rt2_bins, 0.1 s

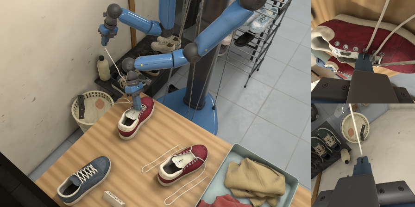R 314 -462 986, 22 -28 -93, 88 -36 32, 3. L 523 -79 893, 39 48 -79, -91 4 -42, 2. Base. Camera 1162 424 2039, -50 -31 -81, -55 84 2

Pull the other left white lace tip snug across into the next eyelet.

0 128 128 128 128 128 128 255 129 130 132 131 129 125 255 128 128 128
